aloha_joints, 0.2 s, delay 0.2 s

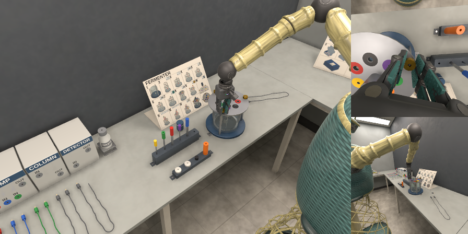R joints 115 24 54 109 -74 -60 93, 671 -14 200, 0 1 -100, 34 94 0, 23. Torso joints 724. Base. Camera -34 775 1112, 60 -42 -68, -59 -80 -3
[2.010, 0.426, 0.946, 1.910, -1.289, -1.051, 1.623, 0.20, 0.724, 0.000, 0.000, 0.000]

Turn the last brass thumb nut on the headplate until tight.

[2.048, 0.398, 0.899, 1.908, -1.254, -1.018, 2.192, 0.00, 0.724, 0.000, 0.000, 0.000]
